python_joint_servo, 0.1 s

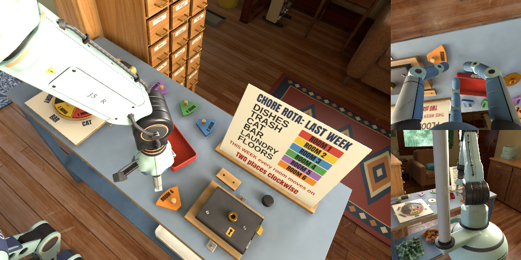R joints 28 31 108 7 35 -85, 406 -222 96, 0 1 -100, 62 78 1, 33, tips 0 -24 146, 21 12 146, -21 13 146. Torso joints 275. Base. Camera 217 -438 724, 48 29 -83, 62 -78 8
arm.servo_j([0.482, 0.542, 1.882, 0.122, 0.602, -1.481])
arm.gripper.move(0.033)
arm.move_thumb(0.000, -0.024, 0.146)
arm.move_index(0.021, 0.012, 0.146)
arm.move_middle(-0.021, 0.013, 0.146)
torso.move(0.275)
base.move(0.000, 0.000, 0.000)

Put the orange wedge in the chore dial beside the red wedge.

arm.servo_j([0.563, 0.611, 1.805, 0.125, 0.610, -1.516])
arm.gripper.move(0.034)
arm.move_thumb(0.000, -0.025, 0.146)
arm.move_index(0.021, 0.013, 0.146)
arm.move_middle(-0.022, 0.013, 0.146)
